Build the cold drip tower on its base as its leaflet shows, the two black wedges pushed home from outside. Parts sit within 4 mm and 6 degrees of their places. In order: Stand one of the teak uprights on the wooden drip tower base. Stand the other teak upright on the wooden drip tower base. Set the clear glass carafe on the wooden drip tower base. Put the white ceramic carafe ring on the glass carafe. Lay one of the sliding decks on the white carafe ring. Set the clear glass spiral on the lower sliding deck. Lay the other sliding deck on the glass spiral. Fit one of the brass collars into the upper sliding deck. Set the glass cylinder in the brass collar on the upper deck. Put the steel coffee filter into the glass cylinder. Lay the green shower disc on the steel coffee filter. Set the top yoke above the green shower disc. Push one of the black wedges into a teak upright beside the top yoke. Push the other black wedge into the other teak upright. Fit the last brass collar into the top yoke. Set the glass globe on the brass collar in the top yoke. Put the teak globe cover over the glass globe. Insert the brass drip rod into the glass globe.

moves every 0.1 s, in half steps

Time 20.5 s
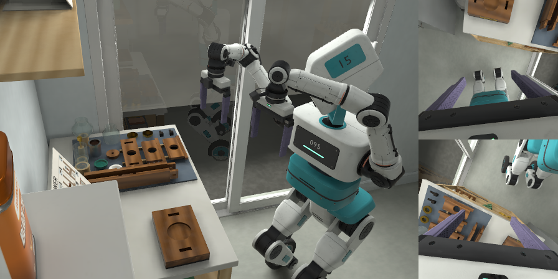C533 R512694594500600500560500420128e547652655 L558682524500600500440500580128e628632502

hold
R500496500 L500496500
R500488500e500488500 L500488500e500488500
R500476500e500476500 L500476500e500474500
R500466500e500464500 L500466500e500464500
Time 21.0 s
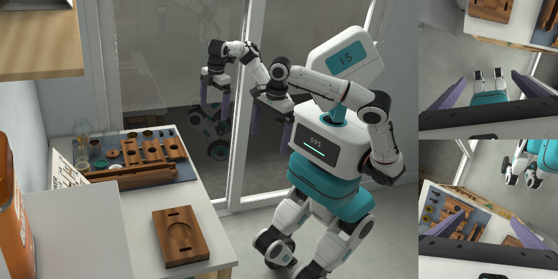C533 R512690594500600500560500420128e547649655 L558678524500600500440500580128e628630503

R500458500e500460500 L500458500e500460500
R500448500e503454497 L500448500e499458501
R500450500e503454497 L500450500e499460501
R500456500e501458499 L500456500e499460501
R500460500e500460500 L500460500e500460500
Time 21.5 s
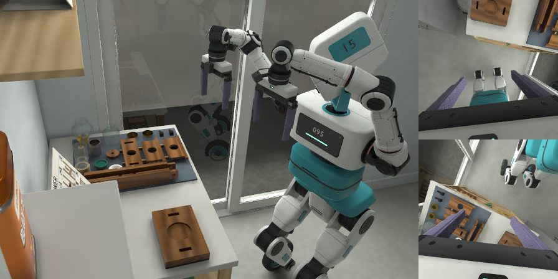C533 R512678594500600500560500420128e548637654 L558667524500600500440500580128e627619503

R500464500e499462501 L500464500e501460499
R500462500e499462501 L500462500e500460500
R500460500e500460500 L500458500e500460500
R500462500e500460500 L500462500e500460500
R500462500e500462500 L500462500e500460500
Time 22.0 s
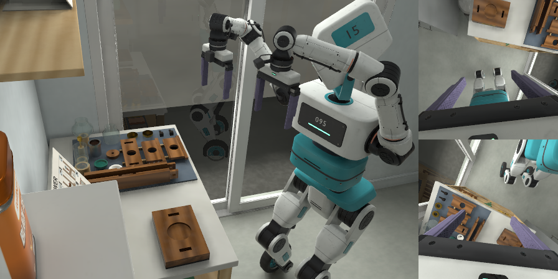C533 R512666594500600500560500420128e547626655 L558655524500600500440500580128e627608503

R500460500e500462500 L500460500e500460500
R500462500e500460500 L500462500e500460500
R500462500e500460500 L500462500e500460500
R500460500e500460500 L500460500e500460500
R500460500e500460500 L500460500e500460500
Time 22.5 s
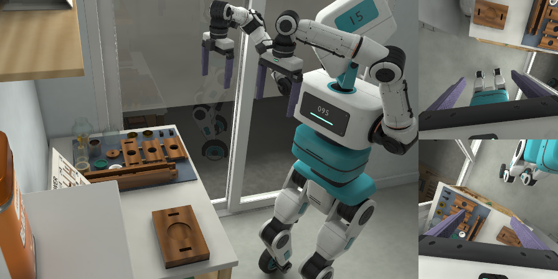C533 R512656594500600500560500420128e547615655 L558645524500600500440500580128e627597503

R500462500e499462501 L500462500e500460500
R500466500e499464501 L500466500e501460499
R500476500e499468504 L500476500e503462497
R500488500 L500488500e503478497
hold
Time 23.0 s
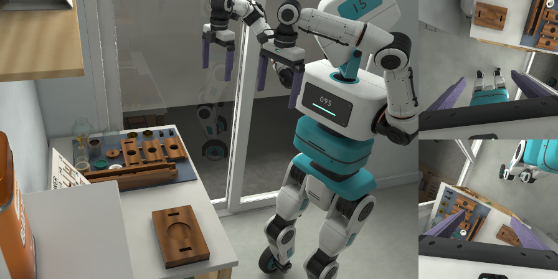C533 R512649594500600500560500420128e547606655 L558637524500600500440500580128e628587502

hold
hold
hold
hold
B500500496
B500500484
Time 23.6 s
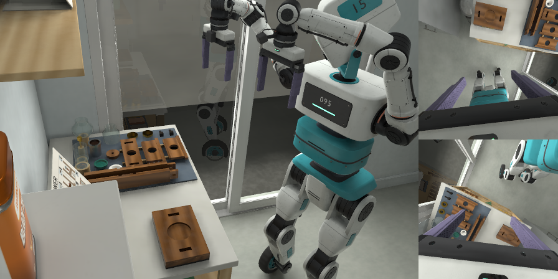C533 R512649595500600500559500419128e548606655 L558637525500600500441500581128e627587503

B500500469
R500500503 B500500455
R500500506 B500500443
L499500501 B500500435
B500500431
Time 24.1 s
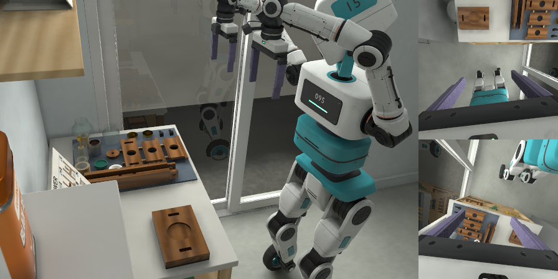C533 R520649620500600500542500409128e564606671 L549637542500600500458500591128e615587506

B500500431
B500500435
B500500442
B500500451
B500500464
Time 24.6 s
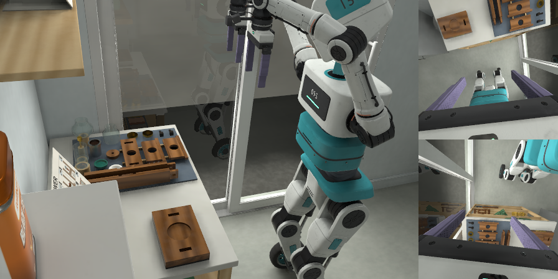C533 R532649644500600500522500402128e589607685 L545637561500600500478500598128e600587513

R500500497 B500500480
B502500494
R498500496 L500500497 B511500500
B525500501
R493502499 B539500501
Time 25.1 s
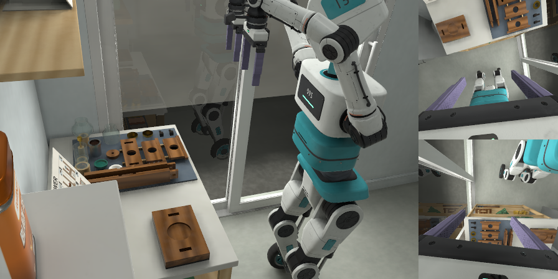C533 R528648645499600500518500402128e588606686 L539637563499600500481500598128e593587513

B550500501
B556500500
B559500500
B558500501
B552500501
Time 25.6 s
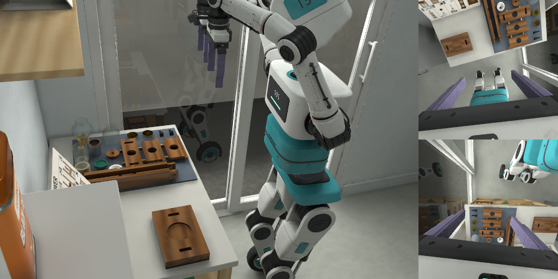C533 R499649640500600500519500402128e558606680 L510637558500600500481500598128e563587507

B543500500
B531500500
B517500500
B505500503
B499500512
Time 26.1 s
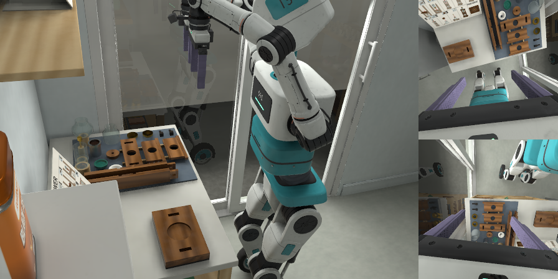C533 R484649637500600500519500402128e543606677 L495637554500600500481500598128e549587504

B499500525
L500500497 B500500538
R496500496 B500500549
B500500559
L501498499 B501500567
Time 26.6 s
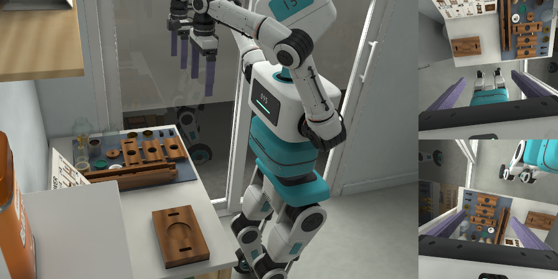C533 R473649617500600500537500407128e526606668 L500637538500600500463500593128e559587499

B501500571
R497502497 B500500573
B500500572
B500500568
B500500562
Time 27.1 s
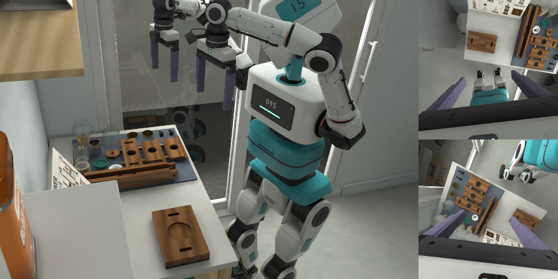C533 R464649586500600500558500419128e500606647 L508637516500600500442500581128e578587493

B500500553
R500500503 B500500542
B500500530
R500500503 B500500517
R500500503 L499500501
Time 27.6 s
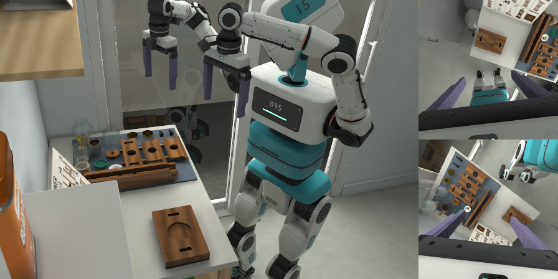C533 R462649568500600500569500428128e489606633 L516637505500600500430500572128e588587492

hold
hold
hold
L500500500
R500500500
hold
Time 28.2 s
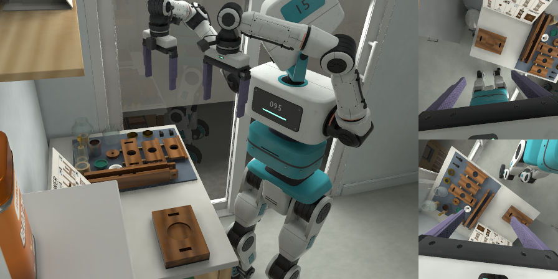C533 R462649568500600500569500428128e489606634 L516637505500600500430500572128e588587492

hold
hold
R492518488494504497460 L515512486
R484540473487510496460 L534526471
R478560459481516494460 L551538457
R473572449477522493500 L564548447e565502430
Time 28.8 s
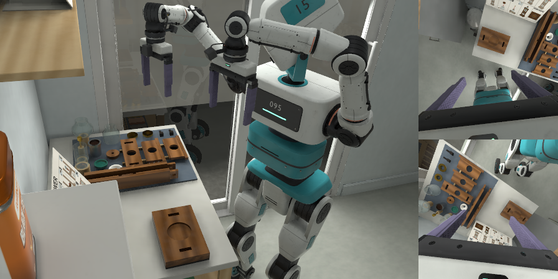C533 R459657563503600491564492424111e486610635 L522642500500600500430500572128e595586486

R471580445473524492460 L569554441e571512424
R473580443470524492460 L572556441e568524421
R477576447471524490467 L573554439
R482570449472524489500 L573554439e570536431
R484566451472524489500 L573556439e568544432
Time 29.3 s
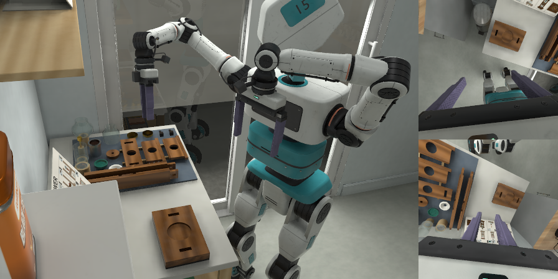C533 R452678548507594466543466416038e480623639 L542658483499600500431499572128e615593465

R488562457474524490500 L573556439e569544444
R489558461474526487500 L573554439
R491554462474526487500 L573554439e571562451
R494550465474524487500 L573556439
R495548466475524486500 L573556439
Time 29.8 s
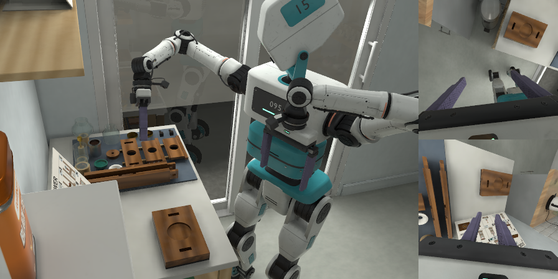C533 R449694537507582443518442420038e478638644 L562673466499600500431499572128e636609450

R497542470476526484500 L572556441
R497540473476526484500 L572556441e572582479
R499536475475524486500 L573556439
R497534479476524484500 L573554439
R498528482476524484500 L570552442
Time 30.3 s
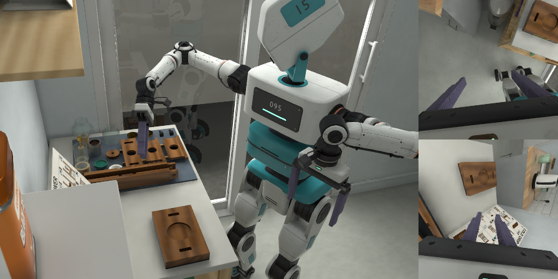C533 R449704530503567426494426433038e479651648 L580687451499600501431499572128e657631446

R498528485476526484500 L565550445
R499524486478526483500 L550538456
R499522489478524483500 L535526470
R498520493476524484500e519538514 L517512483
R498518496476524484500e521538513
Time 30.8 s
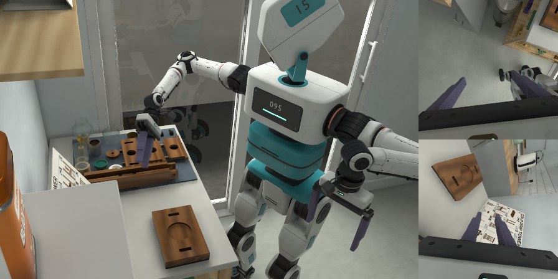C533 R448711526492548413465416458038e484663653 L594698440499600500431499572128e667646449

R499516499478524483500
R499514499478526483500
R499514501478526483500
R500512506478524483500
R498512509478524483500 L500500500
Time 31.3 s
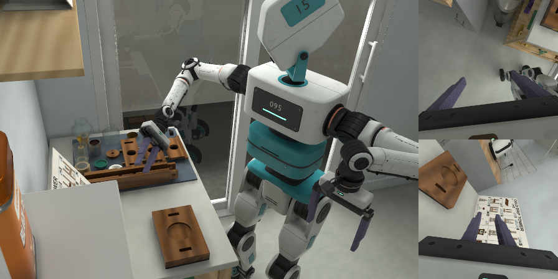C533 R448715527476531408444418487038e490672656 L594698440500600500431500572128e667645449

R498512511478524483500
R499508513478524483500
R499508516478526483500
R498508520476526484500
R500508521476526484500
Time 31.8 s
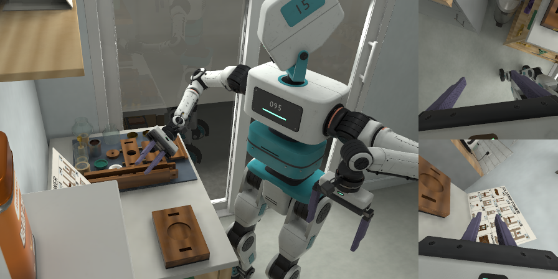C533 R448718531458516411432429519038e502686659 L594698440500600500430500572128e667645449

R498508523479526484500
R500508524479524484500e572558497
R503508527478524486500e589566491
R503508530478526486500
R505510531476526484500
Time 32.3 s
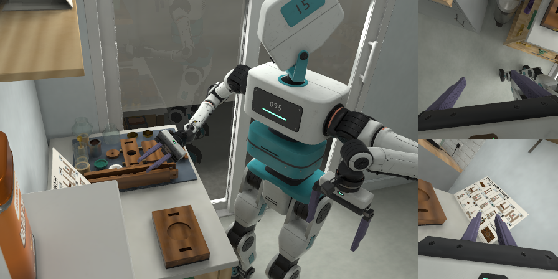C533 R448720538439506421432446549038e522702657 L594698440500600500430500572128e667645449

R505510534476526484500
R506508535478526486500
R508510536478528486500
R511512536478528486500
R514512539479526487500e565510478
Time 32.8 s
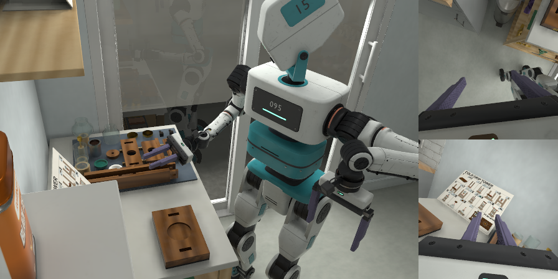C533 R450723548421501439442469575038e546711650 L594698440500600500430500572128e667645449

R515512540479526487500e560504481
R517512542478528486500e561504477
R519512539479528487500e558504474
R519514539481528488500e554500476
R518522534484524488500
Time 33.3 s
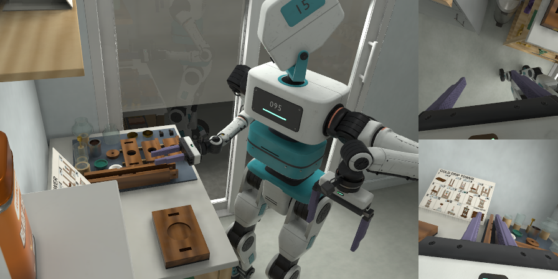C533 R455726559408501461461492592038e562712644 L594698440500600500430500572128e667645449

R514532526487518491500
R508540515491510495500
R502538507
R500524503
R500508500
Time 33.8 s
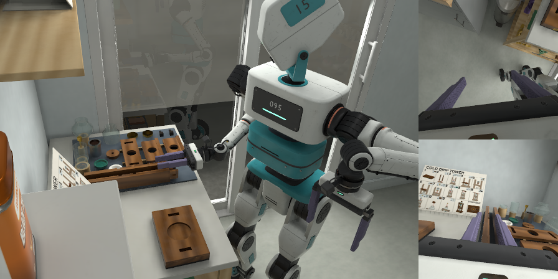C533 R457735563405503469469500595038e564712642 L594698440500600500430500572128e667645449

hold
hold
R486514495500502500500
R473530492
R474542493
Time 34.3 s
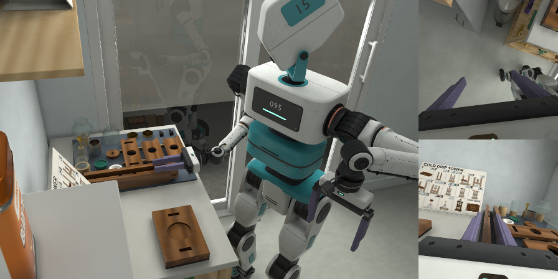C533 R453739562405503470470500595038e562715640 L594698440500600500430500572128e667645449

R484546497
R494544497
R499538499
R500522500
hold
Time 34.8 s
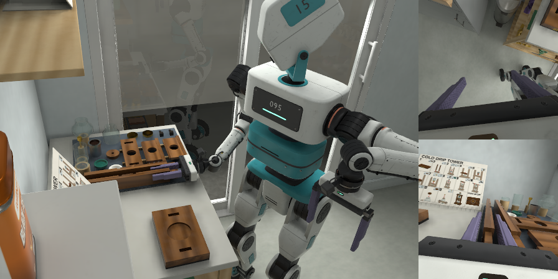C533 R452748561405503470470500595038e557718638 L594698440500600500430500572128e667645449

hold
R500500500501500499462
hold
hold
hold
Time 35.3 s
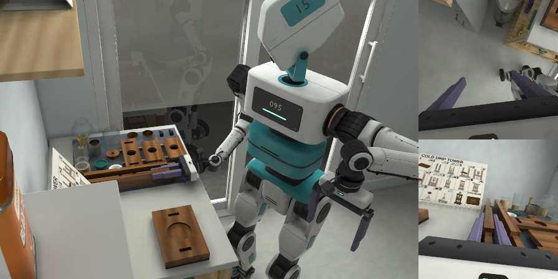C533 R452748561405504470470500595020e557718638 L594698440500600500430500572128e667645449

hold
hold
R500496500
R500478500
R500452500499500501500
R499424501496500513500
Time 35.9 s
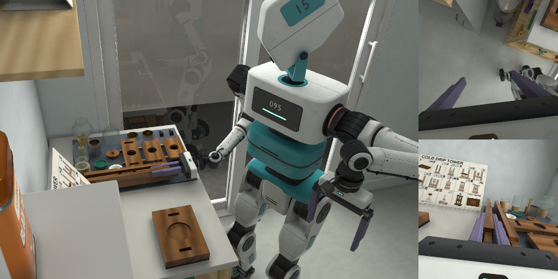C533 R452744561405505469469500595020e560717639 L594698440500600500430500572128e667645449

R496406504494502524500
R495408509492502533500
R496418507491500537500
R497420500489498539500
R498420490491496537500
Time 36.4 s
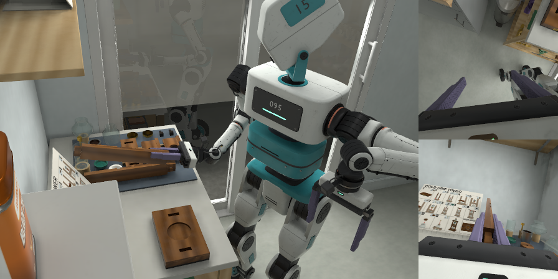C533 R451720563408475471470498595020e553716643 L594698440500600500430500572128e667645449

R499420465493490529500
R501426436497480519500
R505444410502474507500
R507466396507470495500
R507478393508468488500
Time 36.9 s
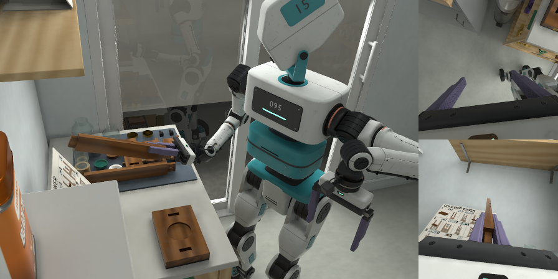C533 R452705546418464456455495589020e543719640 L594698440500600500430500572128e667645449

R507486399508468485500
R505490422505476488500
R505492446503484494500
R503494457503488494500
R503492457503488494500
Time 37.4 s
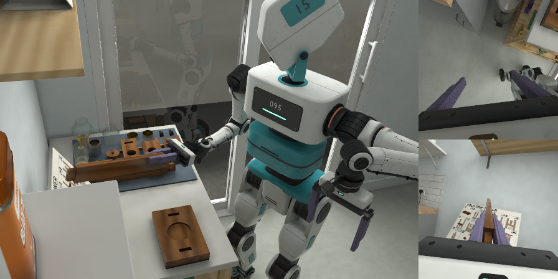C533 R453702524427478435434496575020e545725629 L594698440500600500430500572128e667645449

R506486452503486494500
R508480434502480491500
R508482419505472488500
R509484409506468487500
R511486403508468485500
